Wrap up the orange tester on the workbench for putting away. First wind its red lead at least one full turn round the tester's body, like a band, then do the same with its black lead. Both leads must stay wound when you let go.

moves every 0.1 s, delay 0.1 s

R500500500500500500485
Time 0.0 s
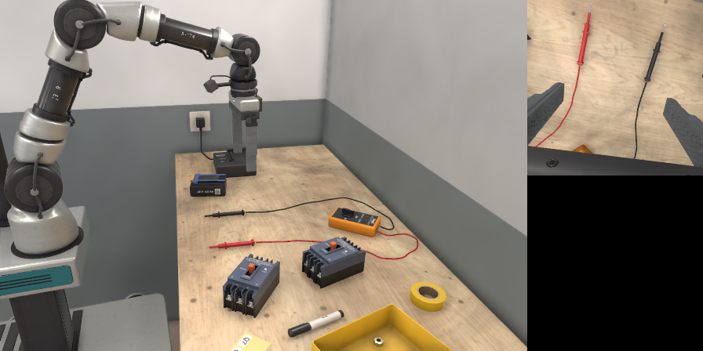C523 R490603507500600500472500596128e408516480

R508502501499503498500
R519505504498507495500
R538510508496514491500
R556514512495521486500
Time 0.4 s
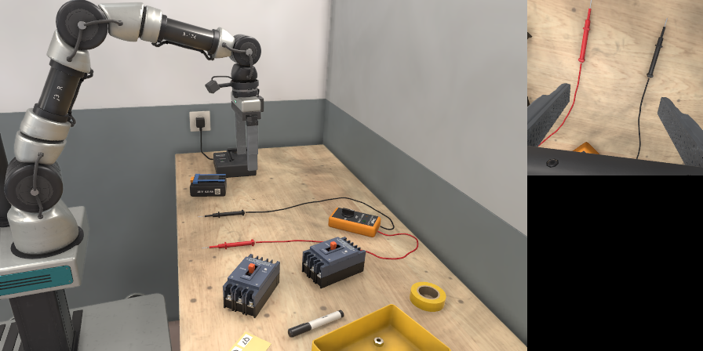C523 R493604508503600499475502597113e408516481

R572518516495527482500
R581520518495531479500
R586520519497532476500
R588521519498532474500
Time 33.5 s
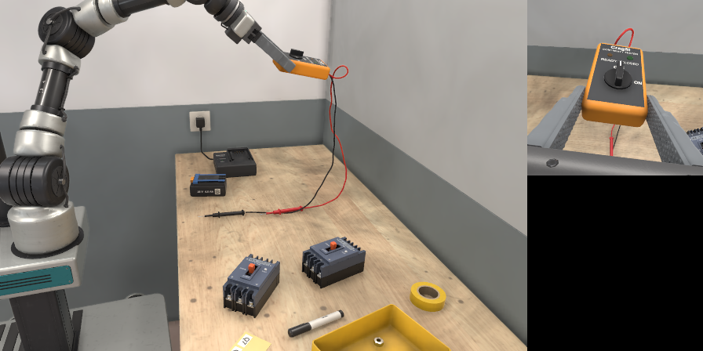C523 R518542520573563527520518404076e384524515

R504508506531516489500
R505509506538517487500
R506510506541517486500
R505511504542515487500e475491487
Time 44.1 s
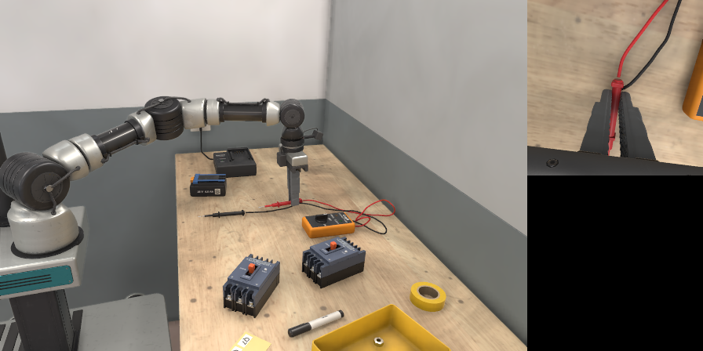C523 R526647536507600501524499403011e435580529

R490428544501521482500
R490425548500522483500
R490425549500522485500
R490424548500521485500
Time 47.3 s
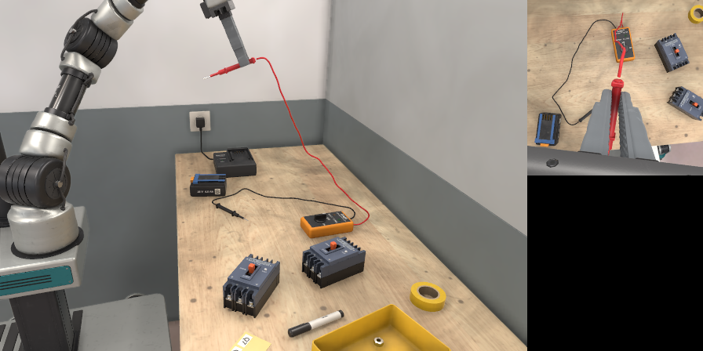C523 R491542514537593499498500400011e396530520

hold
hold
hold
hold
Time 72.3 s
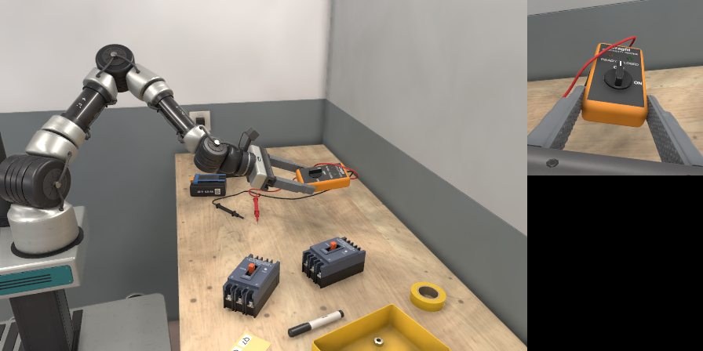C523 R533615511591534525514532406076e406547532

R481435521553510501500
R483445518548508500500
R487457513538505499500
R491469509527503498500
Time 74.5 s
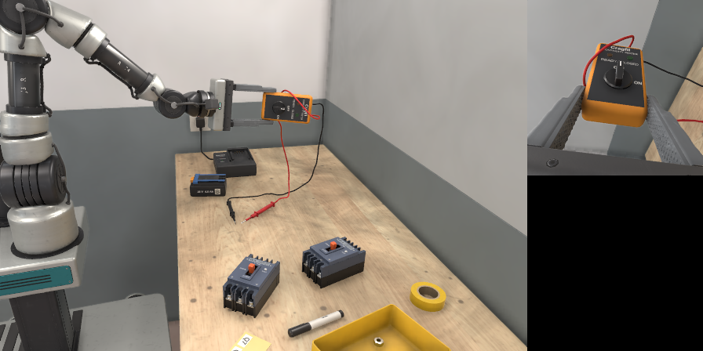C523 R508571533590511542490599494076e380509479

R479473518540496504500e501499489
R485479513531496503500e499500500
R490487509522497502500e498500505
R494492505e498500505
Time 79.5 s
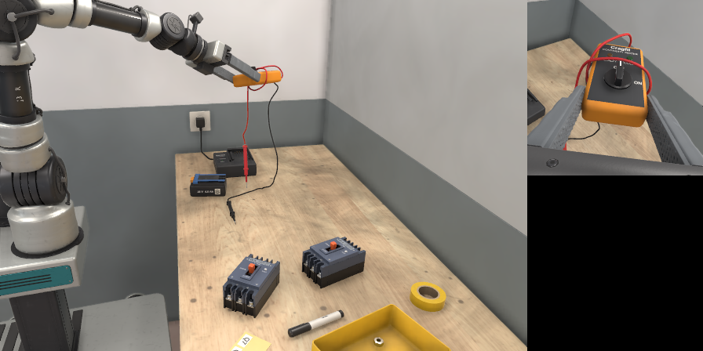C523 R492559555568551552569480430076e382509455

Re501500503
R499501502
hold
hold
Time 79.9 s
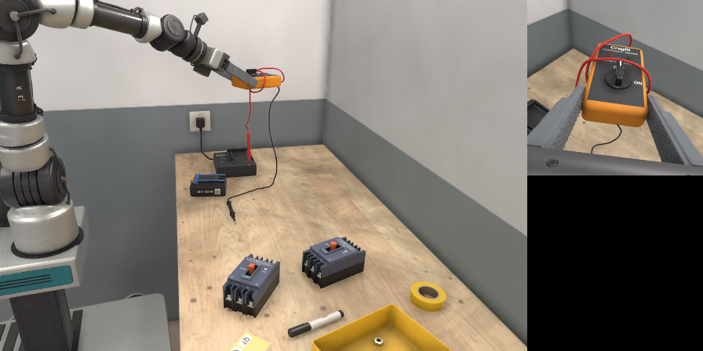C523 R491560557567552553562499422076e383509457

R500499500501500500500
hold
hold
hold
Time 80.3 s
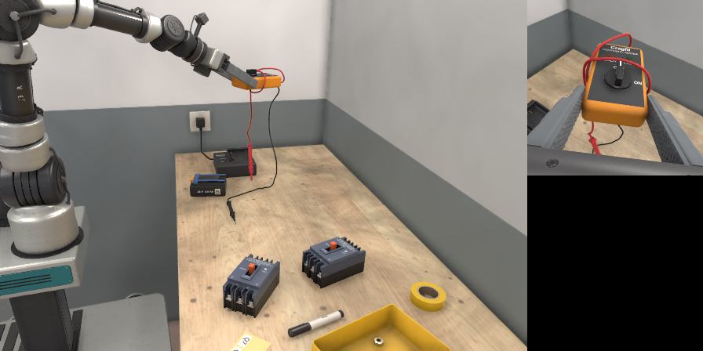C523 R491561557567552553562500421076e383509457

hold
hold
hold
hold
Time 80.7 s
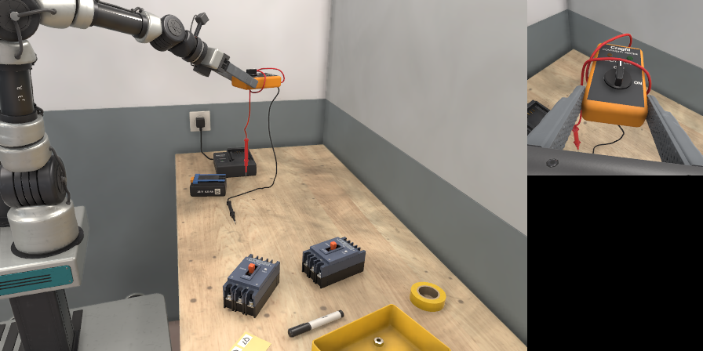C523 R491561557567552553562500421076e383509456

hold
hold
hold
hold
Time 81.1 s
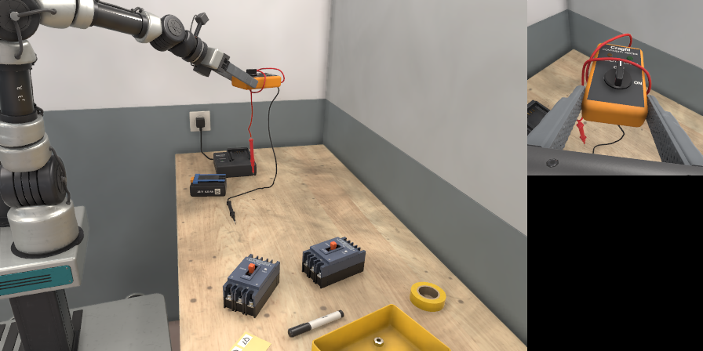C523 R491561557567552553562500421076e383509456

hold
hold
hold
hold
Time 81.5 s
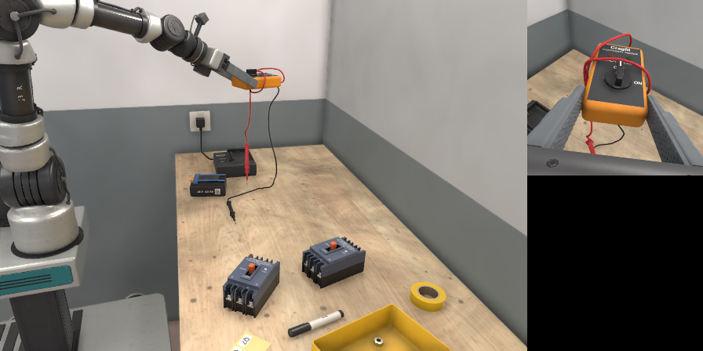C523 R491561557567552553562500421076e383509456

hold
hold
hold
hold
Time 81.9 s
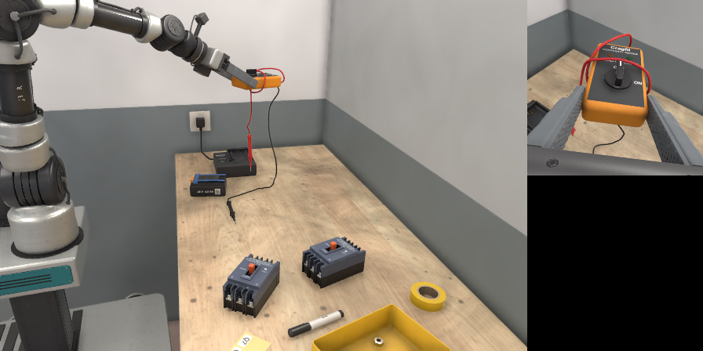C523 R491561557567552553562500421076e383509456

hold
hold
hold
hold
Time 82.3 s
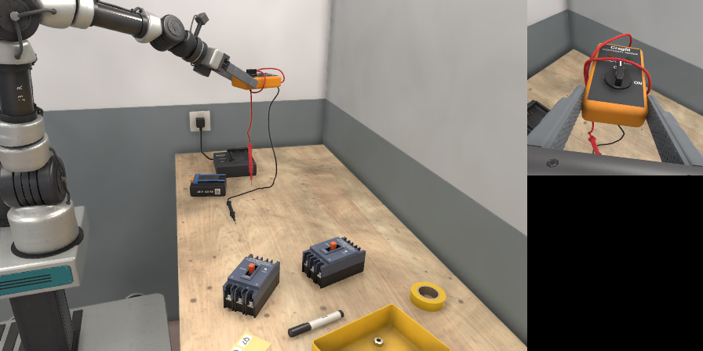C523 R491561557567552553562500421076e383509456

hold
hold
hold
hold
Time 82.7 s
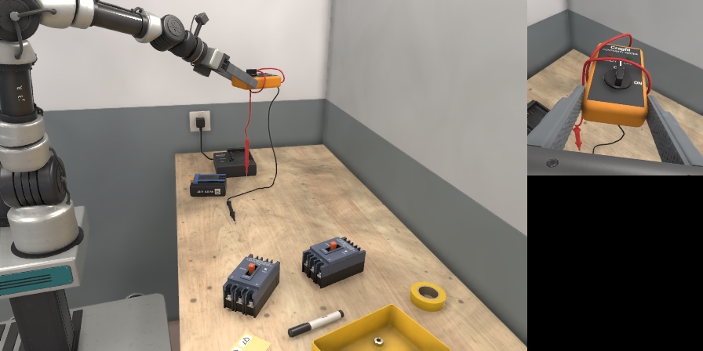C523 R491561557567552553562500421076e383509456

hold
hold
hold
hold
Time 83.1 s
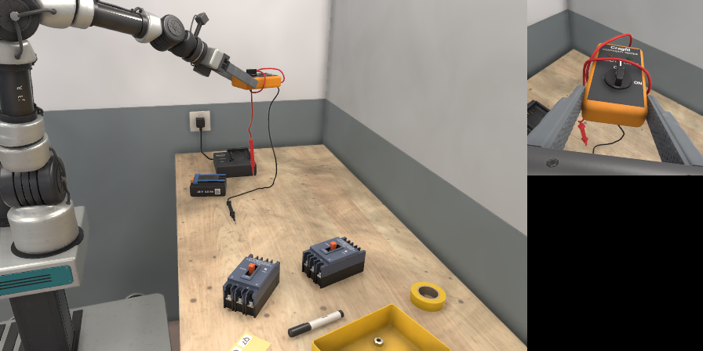C523 R491561557567552553562500421076e383509456

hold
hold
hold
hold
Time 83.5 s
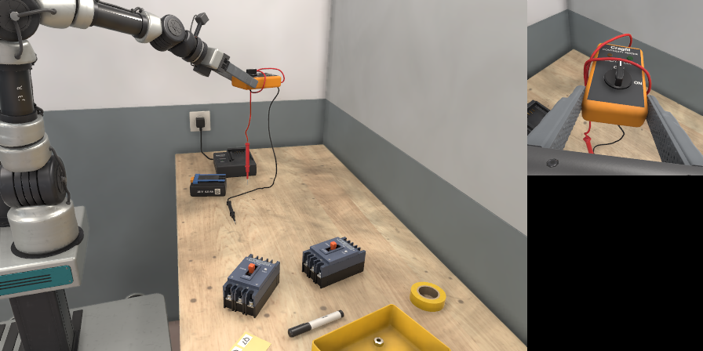C523 R491561557567552553562500421076e383509456

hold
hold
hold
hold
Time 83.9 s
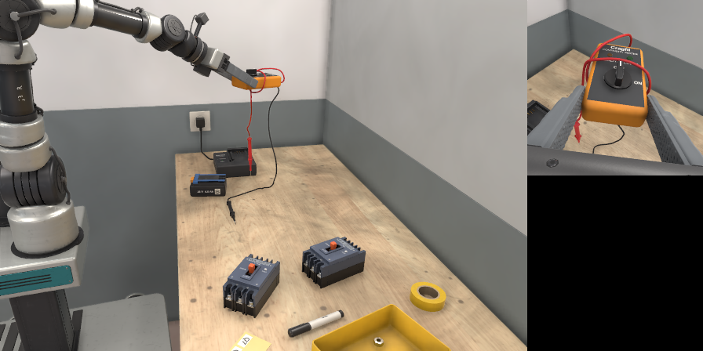C523 R491561557567552553562500421076e383509456

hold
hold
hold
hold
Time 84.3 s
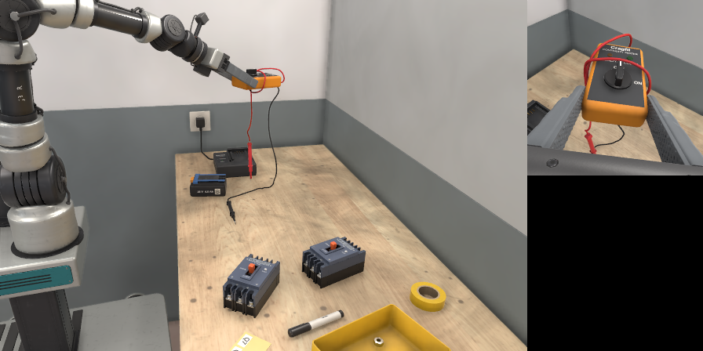C523 R491561557567552553562500421076e383509456

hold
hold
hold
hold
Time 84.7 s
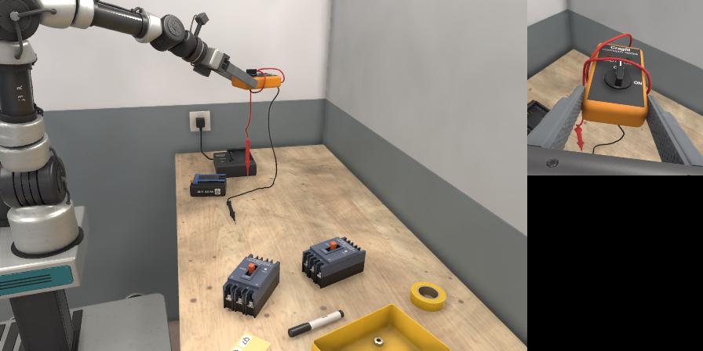C523 R491561557567552553562500421076e383509456

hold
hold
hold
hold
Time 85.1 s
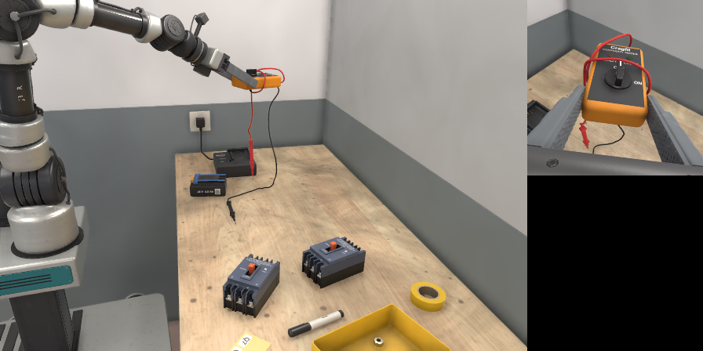C523 R491561557567552553562500421076e383509456

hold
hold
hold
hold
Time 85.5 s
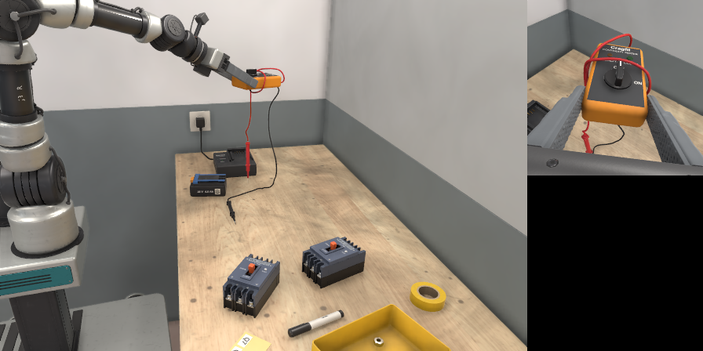C523 R491561557567552553562500421076e383509456

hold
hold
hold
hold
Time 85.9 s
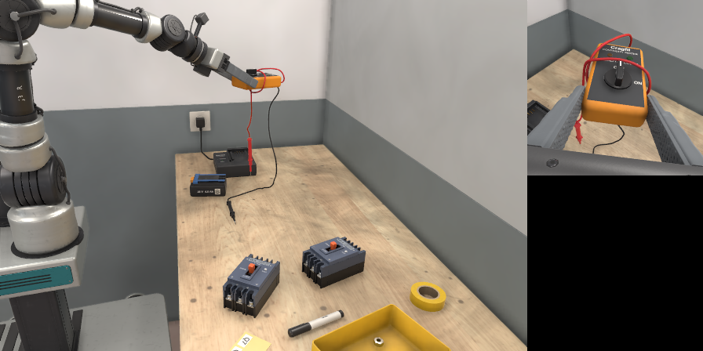C523 R491561557567552553562500421076e383509456

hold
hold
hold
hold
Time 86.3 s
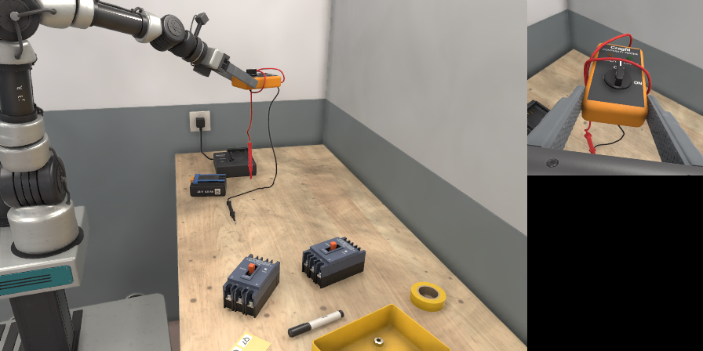C523 R491561557567552553562500421076e383509456

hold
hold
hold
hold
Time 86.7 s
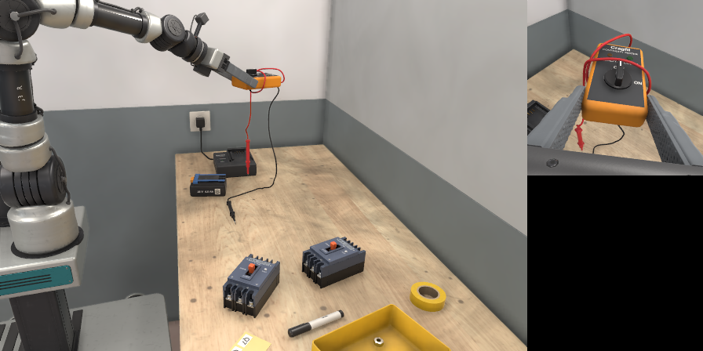C523 R491561557567552553562500421076e383509456

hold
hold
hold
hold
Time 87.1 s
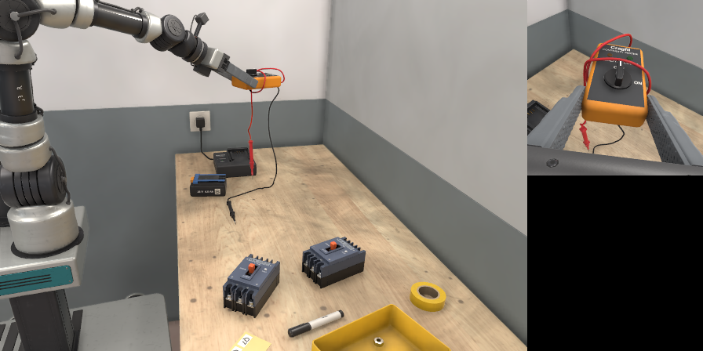C523 R491561557567552553562500421076e383509456

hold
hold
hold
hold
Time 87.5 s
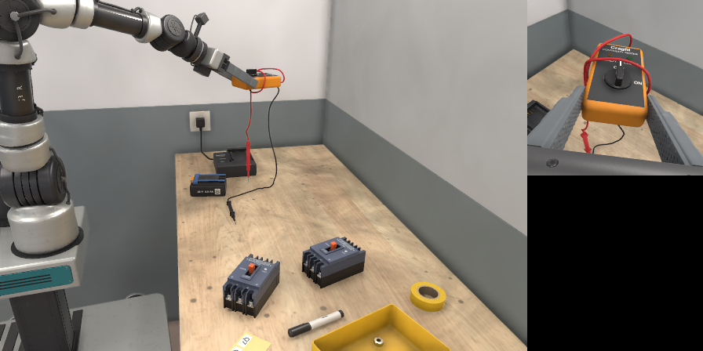C523 R491561557567552553562500421076e383509456

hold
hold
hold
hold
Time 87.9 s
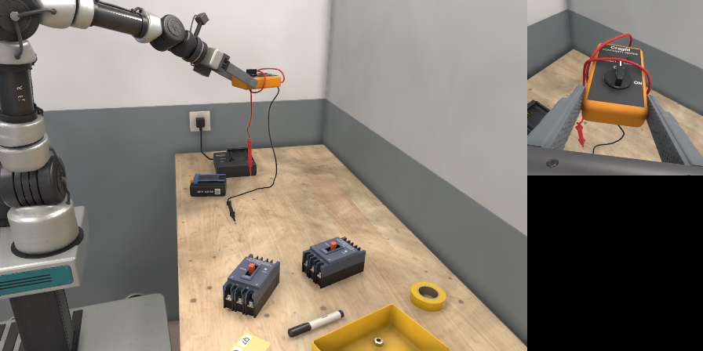C523 R491561557567552553562500421076e383509456

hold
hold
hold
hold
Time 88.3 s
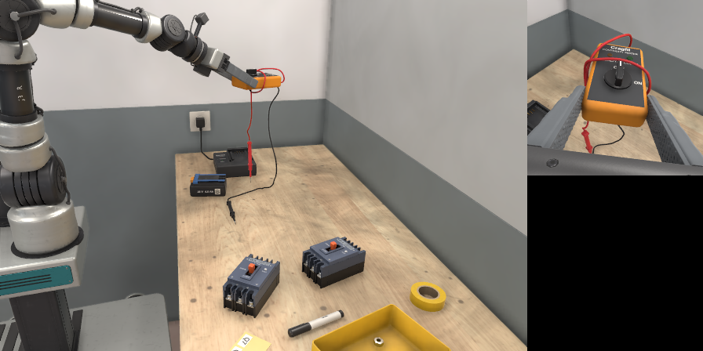C523 R491561557567552553562500421076e383509456

R505504491501502498500
R510509481502504497500
R517517469503507496500
R521521461503509495500e488499504
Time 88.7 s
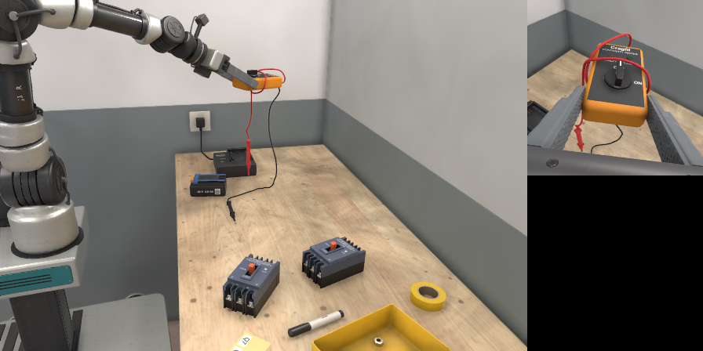C523 R492562555569551552561500420076e382509456

R521523461503509496500
R516520470502507497500
R512516480
R509511488501503499500
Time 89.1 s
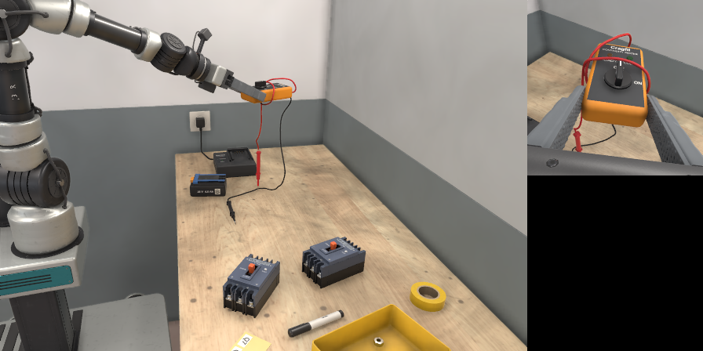C523 R498568544575546547553500415076e378508458

R509509491
R508509490501503499500
R508510491e503501507
R508509491e505499504
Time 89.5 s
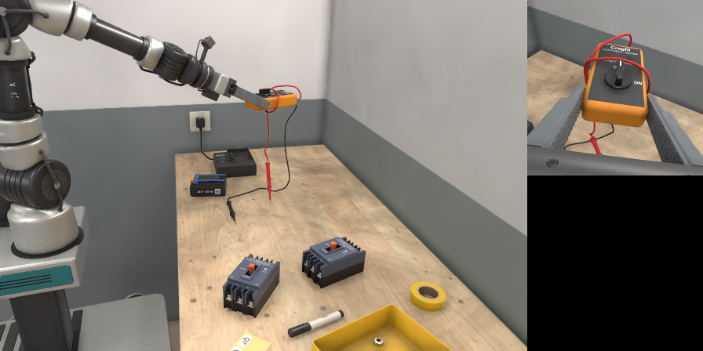C523 R501572540576546545551500414076e378508462

R508508491501502498500e508495503
R508513491501502499500e510497503
R509514491501502499500e510500501
R508512492501502499500e510501501
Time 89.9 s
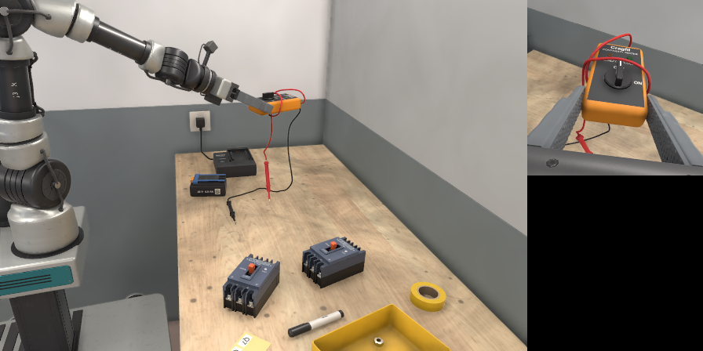C523 R503574537578545543549500413076e379508463

R508511493501502499500e509501501
R508510492e508501503
R508510492501502498500e508501504
R509510491501502498500e508501504
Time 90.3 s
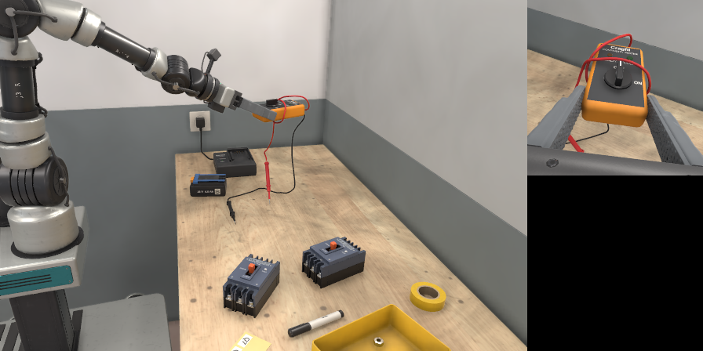C523 R506578535579544542547500412076e382508463

R509510492501503498500e509501504
R509510492
R509511492500503499500
R509512491
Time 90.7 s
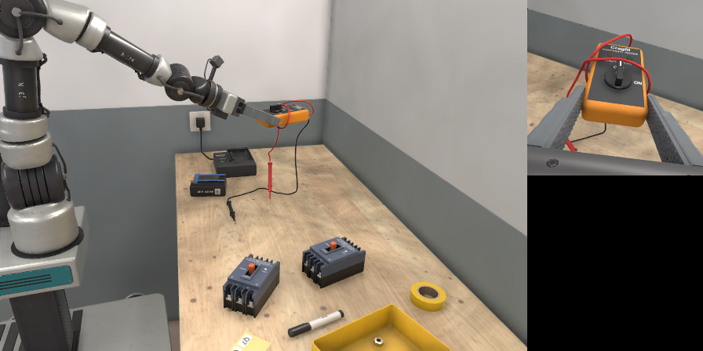C523 R508581533581543541545500411076e384508464

R510512491500502499500
R510512492500502499500
R510512492501502499500
R515519488501504499500
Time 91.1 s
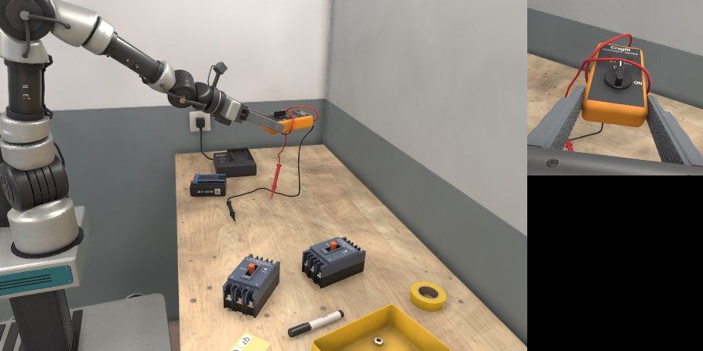C523 R511585530582543539543500410076e389509462

R526534478501506498500
R537550469501508498500
R545564464501509499500
R547570463500509499500e586550457
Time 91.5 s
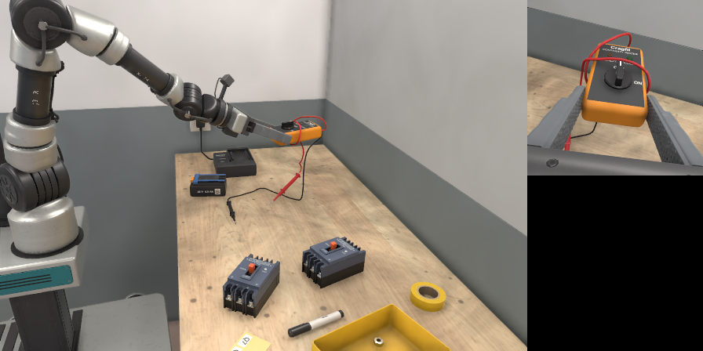C523 R518593524584541535538500408076e401513456

R547572464500509500500
R546574465500508500500e576566460
R545574467500507501500e568573462
R542574469500507501500e560576464
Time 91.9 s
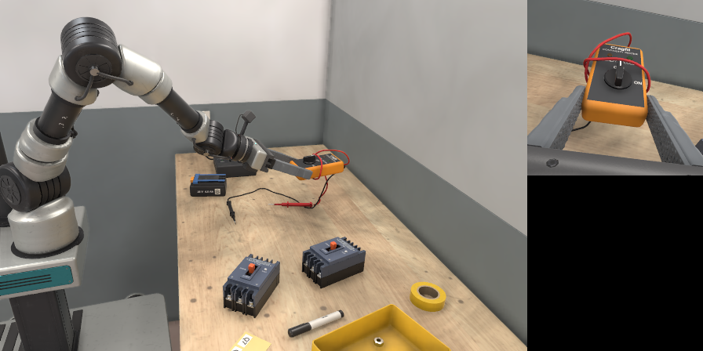C523 R532615513587541527529500404076e427528443

R537570473499506502500e548571472
R531562478499505502500e538565476
R524551484499504503500e527554482
R517541488
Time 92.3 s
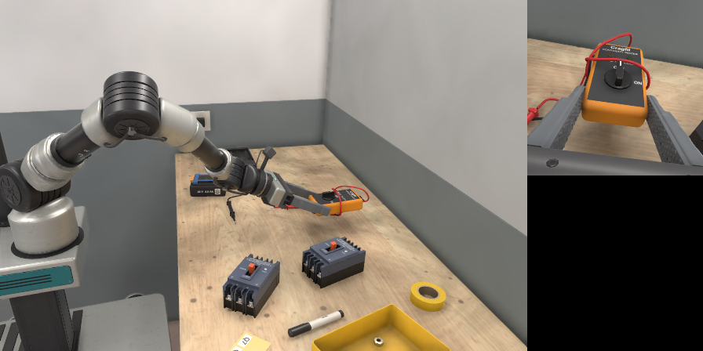C523 R545637505588543521523500403076e443550434

R512532491500502503500
R508524494
hold
hold
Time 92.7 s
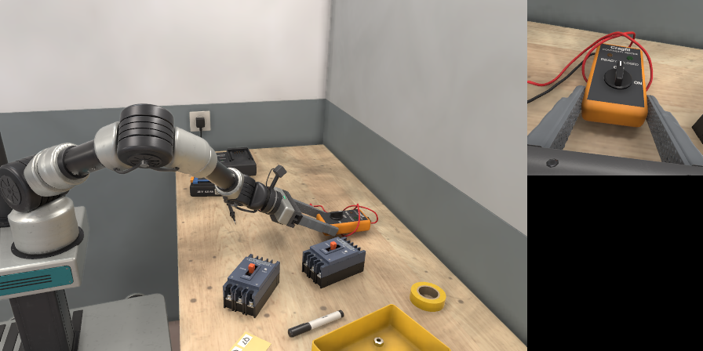C523 R549648501587546518520500402076e449562431

R501502500500500500500
R500500500
hold
hold
R500500500500500501527
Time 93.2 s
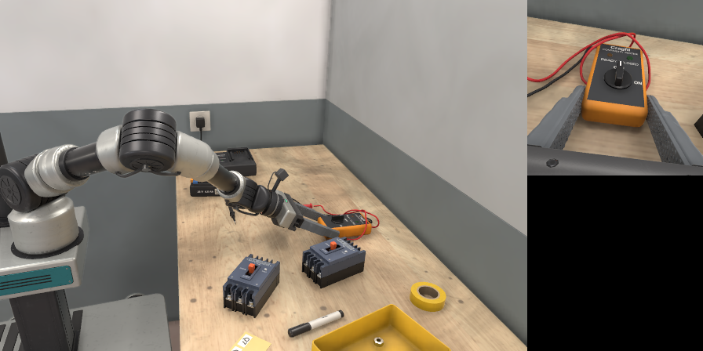C523 R550650501587547518520500402076e449563431

hold
hold
hold
R495498499
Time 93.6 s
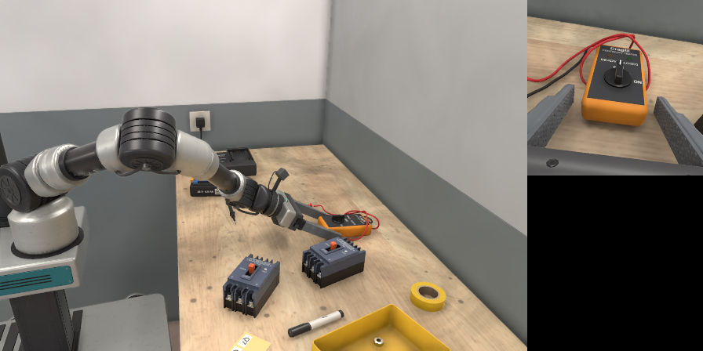C523 R550650501586547518520500402103e449563431

R486493497
R472484494499500499500e485478492
R456474491497499499500e475464490
R448462490488494497500e464445498
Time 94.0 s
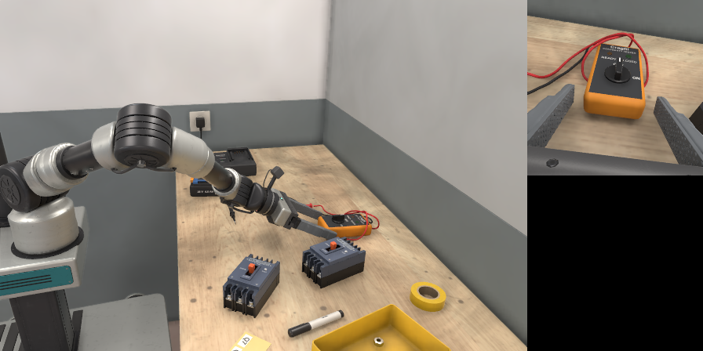C523 R545648500586547518520500402103e448561430

R450450490472485494500e452425515
R457443491455475491500e442414534
R465440493442469488500e435415546
R469442493435466487500e429423553
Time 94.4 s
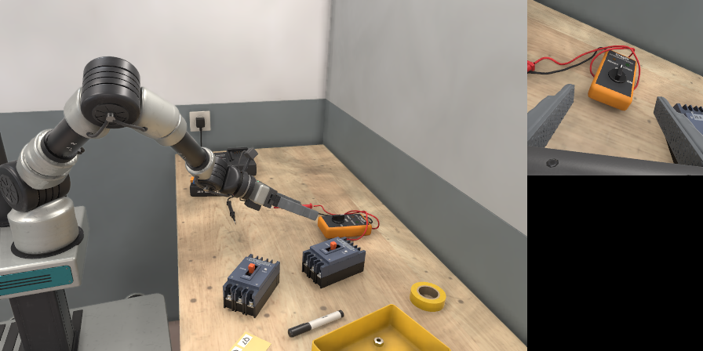C523 R531633497587547518535471411103e435541432

R471443494433464486500e425433556
R472445494432464486500e422443557
R472445493432464486500e420454555
R472446493432464486500e420464551
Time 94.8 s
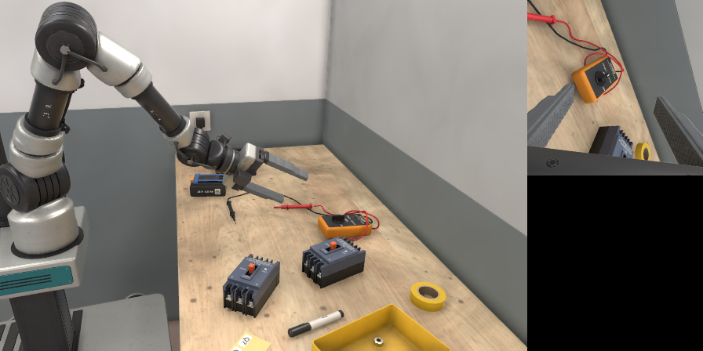C523 R522616496587546518550419469103e414519448

R472446493432464486500
R472446493433464486500
R473448494434465487500
R475454493434466487500
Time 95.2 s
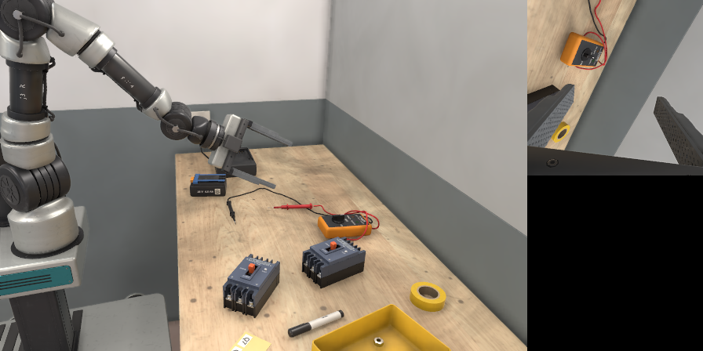C523 R513599494587546519533419548103e389509463

R481464494433466487500
R487476495433465486500e466501518
R493486497433464486500e482501509
R497494499433463486500e492501503
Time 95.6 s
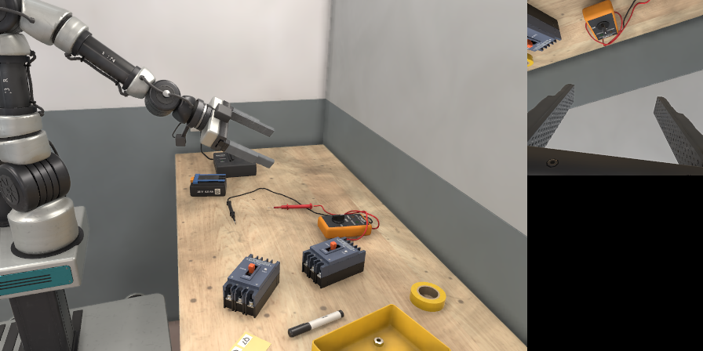C523 R507588492587547518497470595103e372508473

R499498500432463486500e497500502
R500500500432463486500e500500502
R500501500432463486500e500500502
R501504500436465487500
